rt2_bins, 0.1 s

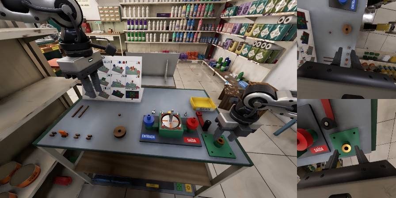R 335 -326 74, 0 0 -100, -14 -99 0, 50. L 422 166 261, 1 1 -100, -98 22 0, 26. Base. Head -3 38. Camera 126 -4 452, 79 -4 -62, -5 -100 0

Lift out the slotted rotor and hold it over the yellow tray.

0 131 126 142 128 128 128 140 129 110 125 128 128 128 194 128 128 128 128 128
